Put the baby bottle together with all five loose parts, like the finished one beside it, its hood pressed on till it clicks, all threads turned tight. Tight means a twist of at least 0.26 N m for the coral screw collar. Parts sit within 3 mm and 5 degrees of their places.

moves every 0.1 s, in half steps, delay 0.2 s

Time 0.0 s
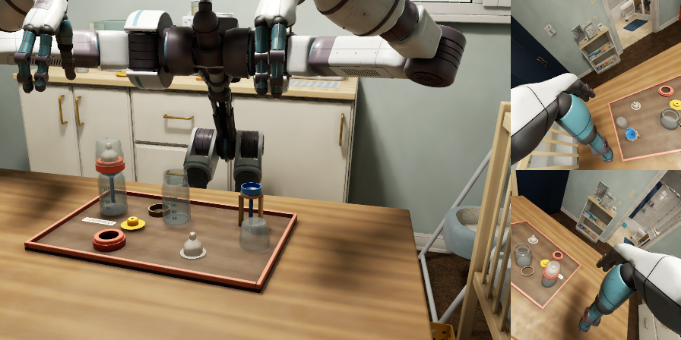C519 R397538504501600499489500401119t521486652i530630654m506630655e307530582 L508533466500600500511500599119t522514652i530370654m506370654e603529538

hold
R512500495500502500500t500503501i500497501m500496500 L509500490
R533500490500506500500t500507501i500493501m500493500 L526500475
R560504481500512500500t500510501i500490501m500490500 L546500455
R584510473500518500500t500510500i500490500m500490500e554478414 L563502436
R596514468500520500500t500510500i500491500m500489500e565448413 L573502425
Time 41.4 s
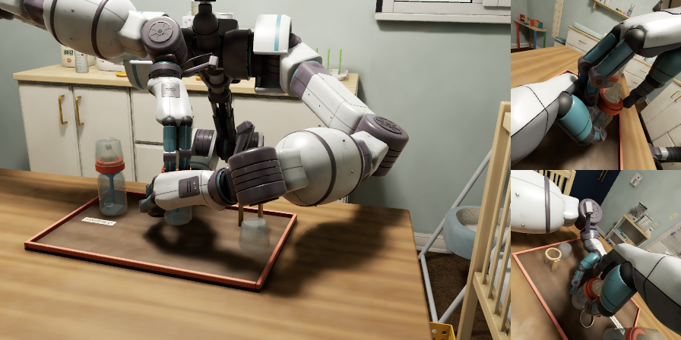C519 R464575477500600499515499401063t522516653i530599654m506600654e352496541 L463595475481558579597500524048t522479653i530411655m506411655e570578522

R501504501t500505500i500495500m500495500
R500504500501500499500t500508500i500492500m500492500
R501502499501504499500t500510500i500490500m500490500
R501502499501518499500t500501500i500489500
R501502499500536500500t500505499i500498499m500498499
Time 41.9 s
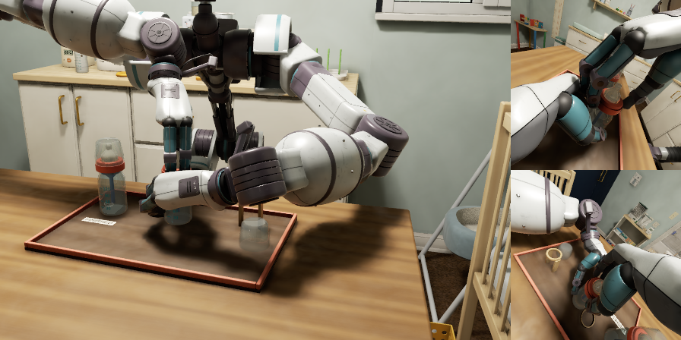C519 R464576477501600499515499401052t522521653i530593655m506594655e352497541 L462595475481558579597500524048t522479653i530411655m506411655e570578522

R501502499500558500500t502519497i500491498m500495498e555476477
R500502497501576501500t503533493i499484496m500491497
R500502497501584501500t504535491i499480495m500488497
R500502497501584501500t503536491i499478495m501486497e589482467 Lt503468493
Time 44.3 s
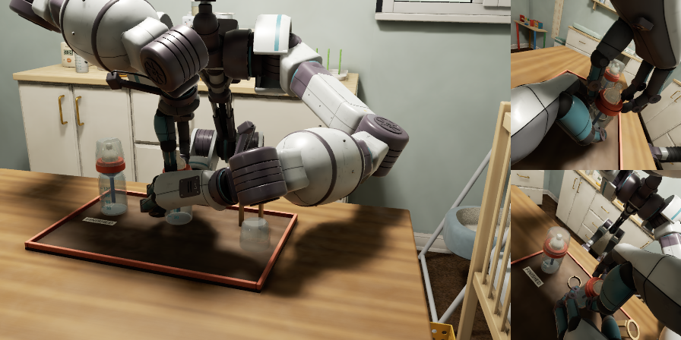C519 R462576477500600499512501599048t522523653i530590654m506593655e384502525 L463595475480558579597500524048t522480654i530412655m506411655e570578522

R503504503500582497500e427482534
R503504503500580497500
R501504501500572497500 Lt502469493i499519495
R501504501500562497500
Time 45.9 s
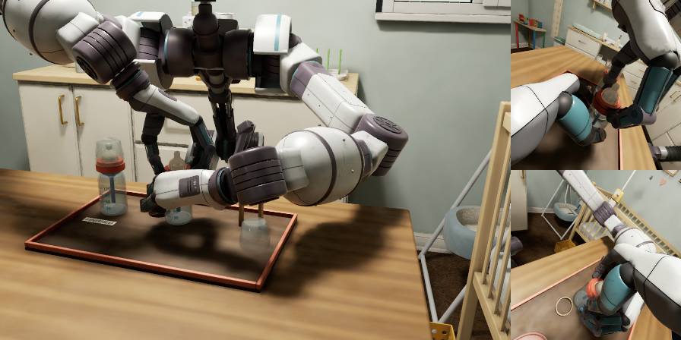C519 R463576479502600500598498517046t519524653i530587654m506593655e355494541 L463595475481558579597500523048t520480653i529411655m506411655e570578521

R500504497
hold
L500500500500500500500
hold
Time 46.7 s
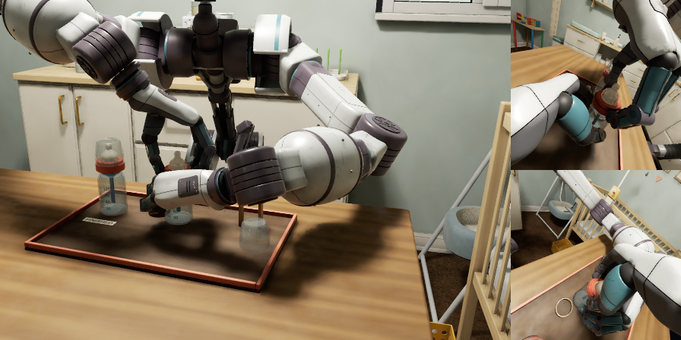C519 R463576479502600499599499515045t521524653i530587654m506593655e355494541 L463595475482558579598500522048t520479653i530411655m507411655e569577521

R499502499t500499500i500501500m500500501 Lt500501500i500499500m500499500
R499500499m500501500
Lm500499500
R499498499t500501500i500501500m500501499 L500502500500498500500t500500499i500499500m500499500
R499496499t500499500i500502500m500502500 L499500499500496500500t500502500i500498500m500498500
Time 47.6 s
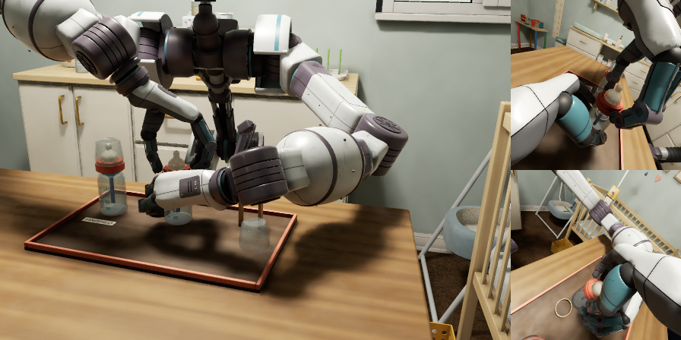C519 R463572478501600499599499515061t521517653i530597654m505601655e354494541 L464593472480558579597500524063t520486653i530403655m506402655e569576520

R525440485m500501500 L542446417484500497500t500508500i500490500m500490500
R556468464 L548446420470500492500t500506500i500492500m500492500
R577506451 L553448421454500488500t500503500
R583528443 L558452420445500486500e517424491
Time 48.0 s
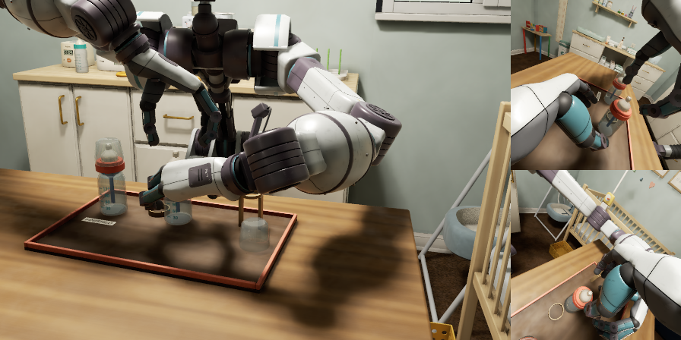C519 R468560475501600499599499515073t521511653i530604654m505605655e359491540 L472583455482567572597500525086t521496653i530390655m506389655e563566515

R585542445t500501500 L558452423438500485500e528426499
R584548446 L558452426438500485500t500499500
R581552449 L557454428443500486500
R574560451 L560460427450500487500
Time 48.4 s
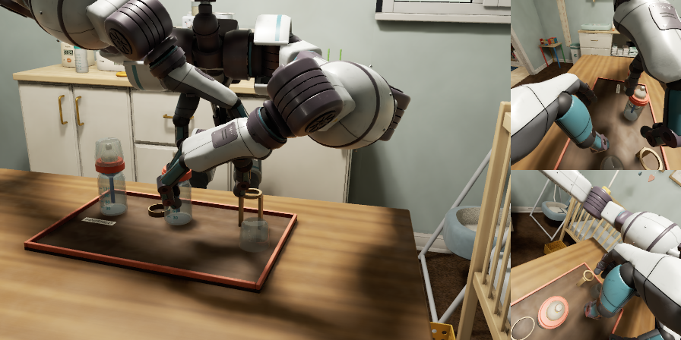C519 R486567463501600500599499515072t521512653i530604654m505605655e378497529 L485574437490591539597500524088t521497653i530388655m506388655e567552514

R563564457497500500500 L556466432461500489500
R549564466 L551472438474500493500
R532552480 L536478451484500497500
R515538489 L524484468e490480496
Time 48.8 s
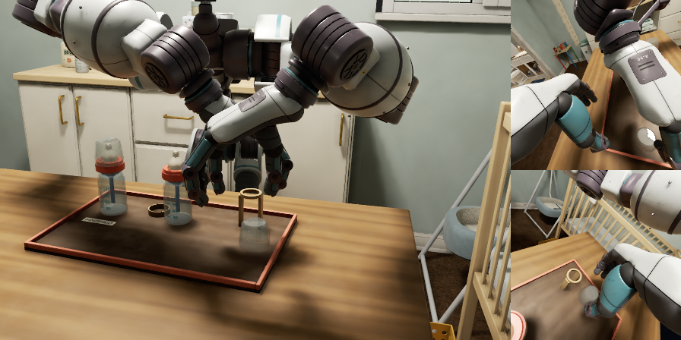C519 R499579454501600500599499515072t521512653i529604654m505605655e393507521 L497566422497599513597500524088t521496653i530388655m506388655e569544514

R504520496 L512490484e493484496
hold
R501502501
hold
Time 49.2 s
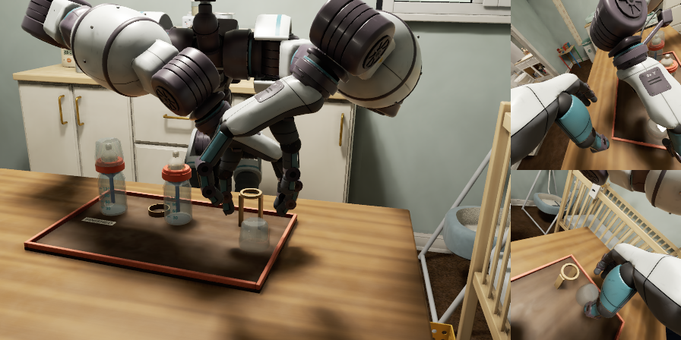C519 R501585453501600499599499515072t521512653i529604654m505605655e395510520 L500564417497600510597500524088t521496653i530388655m506388655e567542513

hold
hold
R499520501501500501500t500503500i500497500m500497500
R499538501t500507500i500493500m500493500
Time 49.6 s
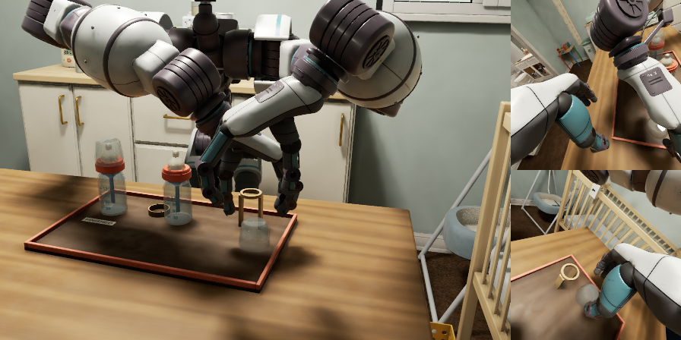C519 R501585453501600499599499515072t521512653i529604654m505605655e395510520 L501564417498600509597500524088t521496653i530388655m506388655e568542513

R499550501t500510500i500491500m500491500
R499546499t500511500i500490500m500490500
R500536500t500510500i500489500m500489500
R500522500t500509500i500489500m500489500
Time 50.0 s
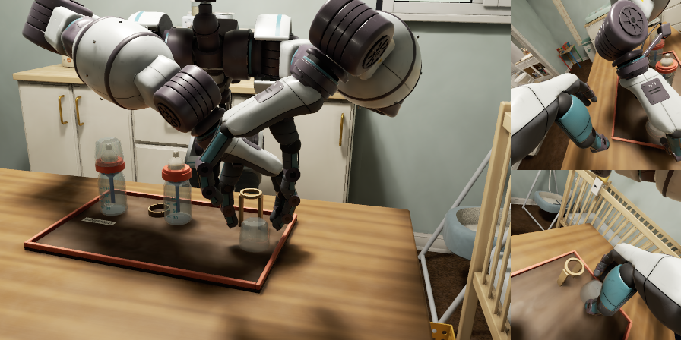C519 R501594453500600500599500515053t521522653i529594654m506595655e396515519 L501564417498600509597500524088t521496653i530388655m506388655e568542513

R499510501t500497500i500495500m500500499 L500500500
Rt500502500i500499500m500499499
Rt501510498i500496499m501497499
Rt501518497i500493498m501494499
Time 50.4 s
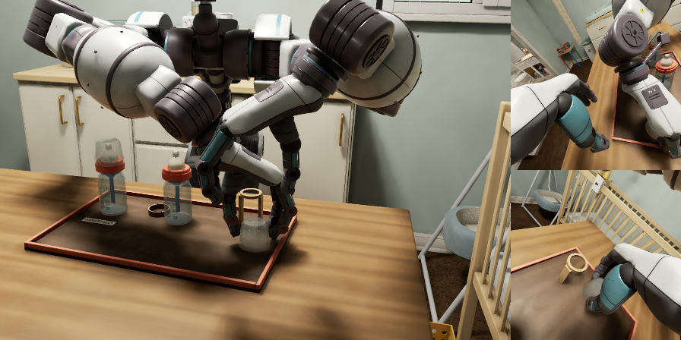C519 R501596453500600499599500515046t521522654i529588655m505591654e396516519 L501564417497600509597500524088t521496653i530388655m506388655e568542513

R499498499t501518497i500491498
R497480497t501519496i500489497m500492498
R493456496i500489498m500491498
R473434494
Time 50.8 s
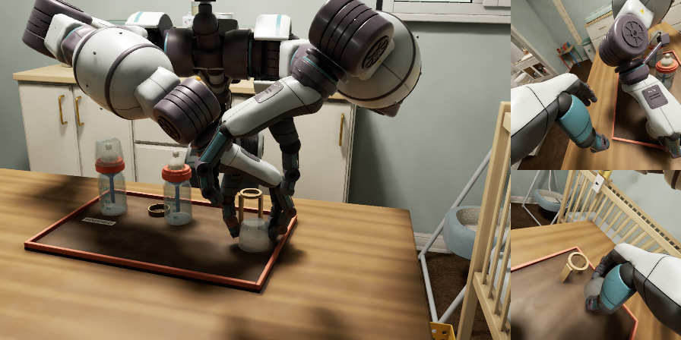C519 R501595453500600500599500515043t522526653i530587654m506591655e395516519 L500564417498600509597500524088t521496653i530388655m506388655e567542513

R454422494e472454516
R437418495
R431420499503500500500
R424426510
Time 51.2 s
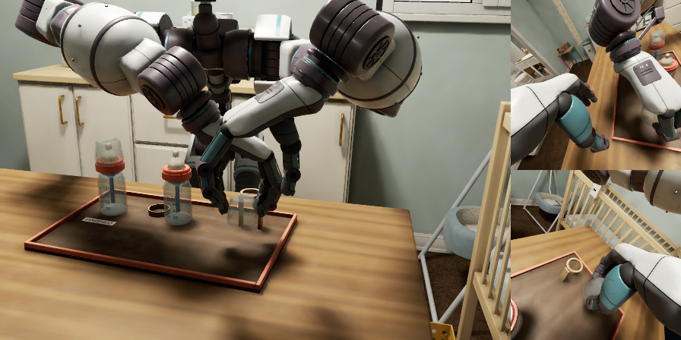C519 R492580452500600499599500515042t522526653i530587655m506590655e389507522 L500564417497600509597500524088t521496653i530388655m506388655e567542513

R423430520
R427434534
R430438548
R437444561
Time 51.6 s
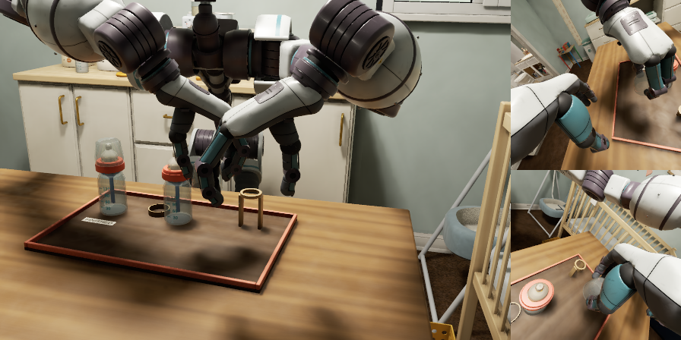C519 R476565456501600500599499515042t522526653i530587655m506590655e375499529 L500564417497600509597500524088t521496653i530388655m506388655e568542513

R444454571
R458470573
R471486568
R486502549
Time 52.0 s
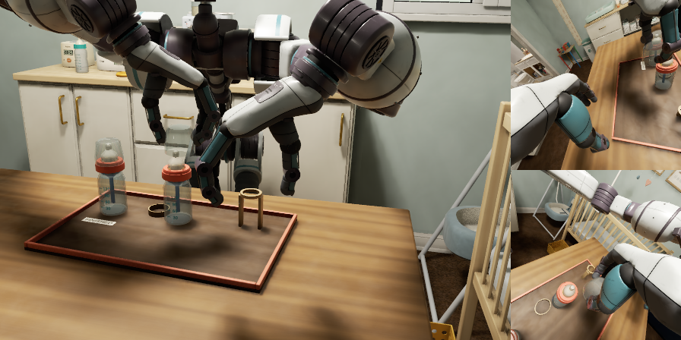C519 R464555470501600499599500515042t522526653i530587655m506590655e360491540 L500564417497600509597500524088t521496653i530388655m506388655e567542513

R494512530e485492514
R499512513
hold
hold
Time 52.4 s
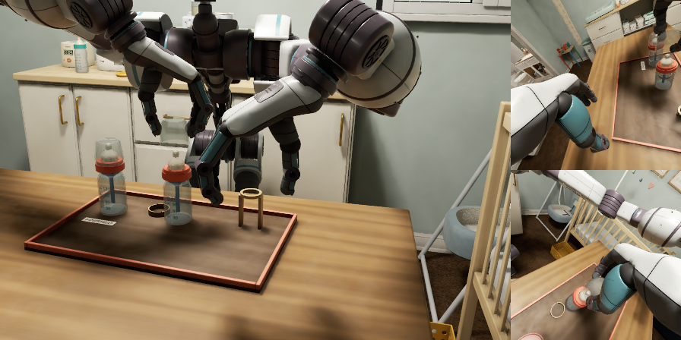C519 R462556478500600500599500515042t522526653i530587655m506590655e355489544 L500564417497600509597500524088t521496653i530388655m506388655e568542513

hold
R502504504
R502512507
R500524506
R499534501
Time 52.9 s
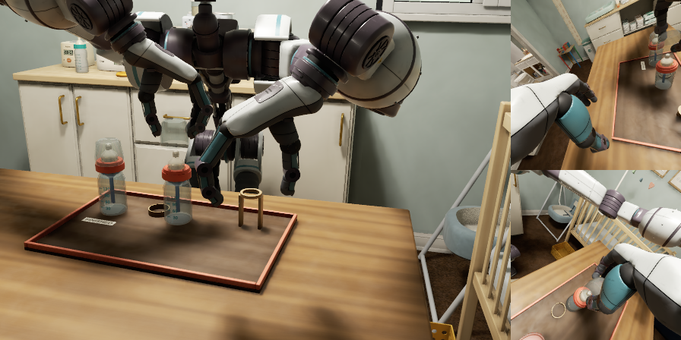C519 R463557478500600500599500515042t522526653i530587655m506590655e354489544 L500564417498600509597500524088t521496653i530388655m506388655e568542513

R500542500
R500542500
R500532500499500499500
R500518500
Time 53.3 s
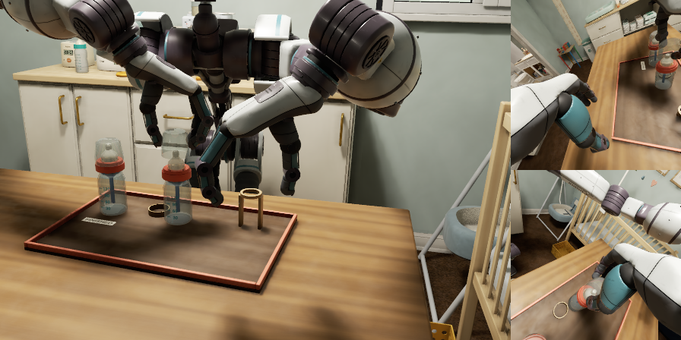C519 R462564479500600500599500515043t522525653i530587655m506590655e354493542 L500564417498600509597500524088t521496653i530388655m506388655e568542513

R500514500
R501514501
R500512500
R500508500
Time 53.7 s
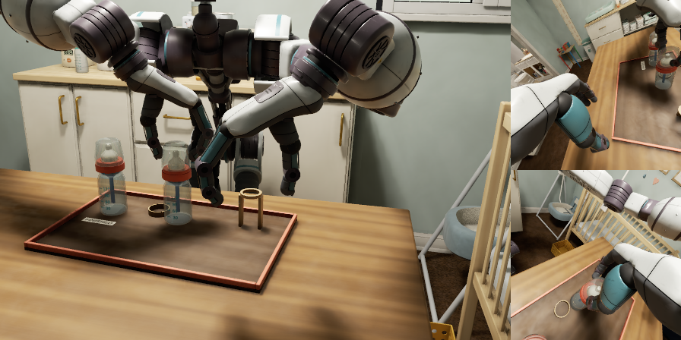C519 R462569479501600500599499515043t522525653i530587655m506590655e353494542 L500564417498600509597500524088t521496653i530388655m506388655e568542513

R500506500
hold
hold
R500512500t501522496i499487497
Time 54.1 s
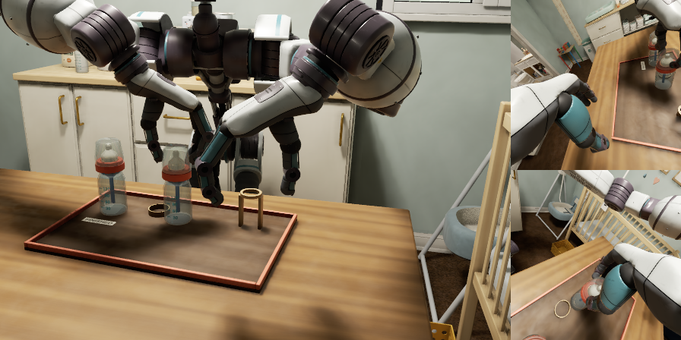C519 R463569479501600499599499515043t522525653i530587655m506590655e353495542 L500564417498600509597500524088t521496653i530388655m506388655e568542513

R500516500t502533491i499480494m501487496
R500522500t503535490i499479494m501486496
R500528500t503536490i500479494
R499532499i500479494
R499532499
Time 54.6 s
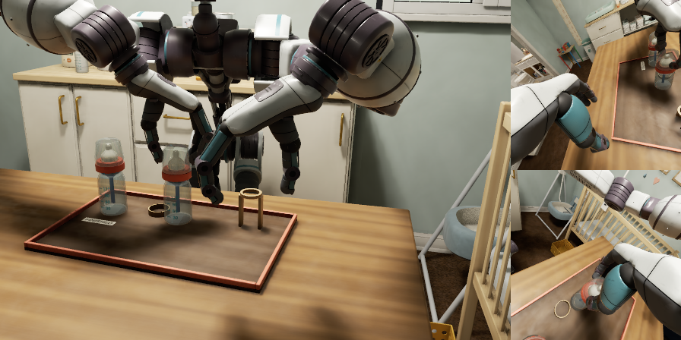C519 R463570479501600499599499515043t522525653i530586654m506590654e353495541 L500564418498600509597500524088t521496653i530388655m506388655e567542513

R500534500
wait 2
R499520499t501518497i500489498m500493499
R499510499t500501500i500499500m500499500
R499504499t500499500i500501500m500501500
R499498499
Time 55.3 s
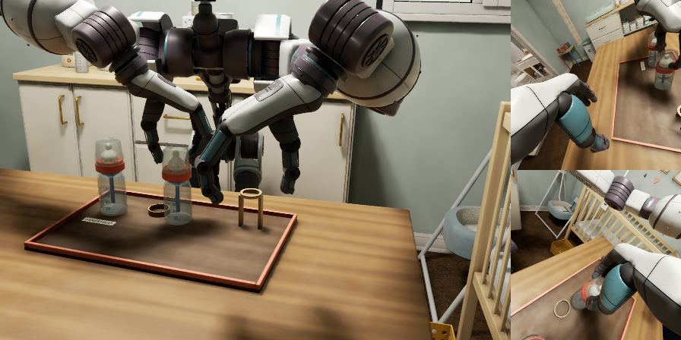C519 R463570479501600499599499515043t522524653i530587654m506590654e353495541 L500564418498600509597500524088t521496653i530388655m506388655e568542513

R499480499t500500499i500501500m500501500
R500460500m500501500
R501434499t500496500i500505500m500505500
R500420500t500493501i500510500m500508500
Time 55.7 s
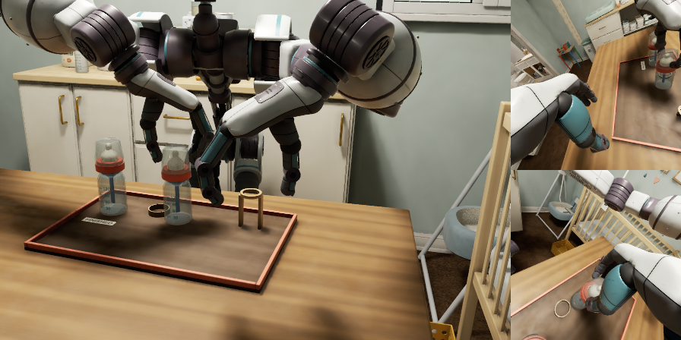C519 R462567478501600500599499515047t522523653i530588654m506592654e353494542 L500564417498600509597500524088t521496653i530388655m506388655e567542513

R501418499t499491501i500512500m500510500e500488506 L500500500
R501430499t499490500i499512500m500510500e500494503
R498450496i499508500e500500500
R499468499t500496500e500500500
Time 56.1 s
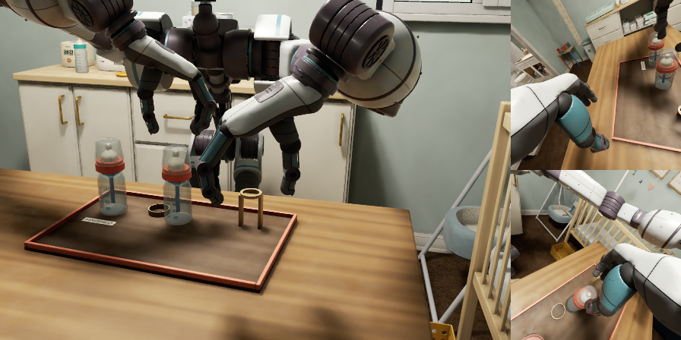C519 R463551479501600499599499515065t521515653i530600655m506601654e353490544 L501564417497600509597500524088t521496653i530388655m506388655e567541513

R500486500i500502500e500504497
R500494500
hold
hold
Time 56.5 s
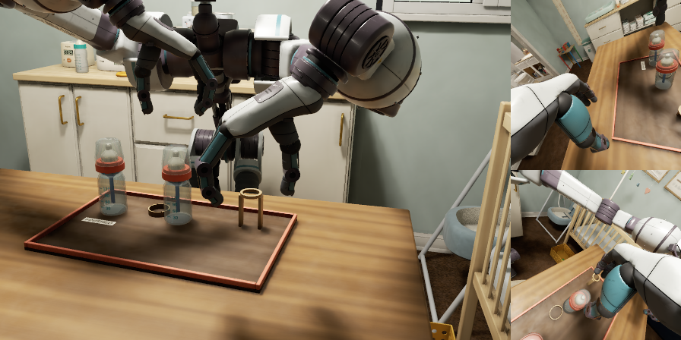C519 R463545478501600500599499515076t521509653i530606655m506606654e353490544 L500564417498600509597500524088t521496653i530388655m506388655e567541513

hold
hold
hold
hold
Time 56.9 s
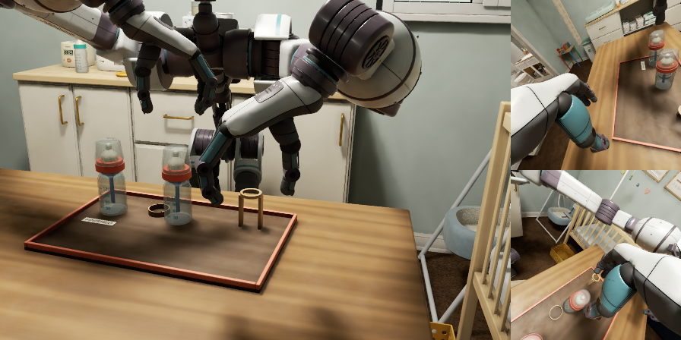C519 R462545478501600500599499515076t521509653i530606655m506606654e353490544 L500564417498600509597500524088t521496653i530388655m506388655e567541513

hold
hold
hold
hold
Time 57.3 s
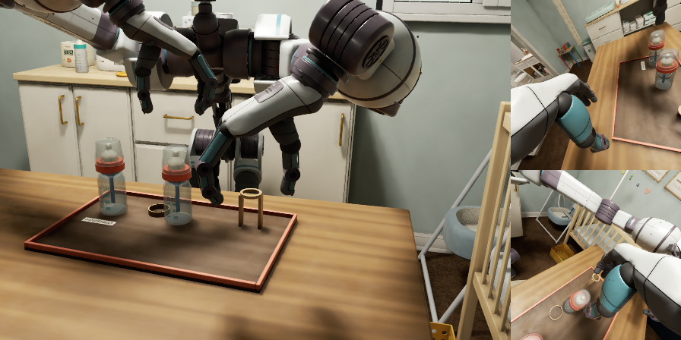C519 R462545478501600500599499515076t521509653i530606655m506606654e353490544 L500564417498600509597500524088t521496653i530388655m506388655e567541513

done
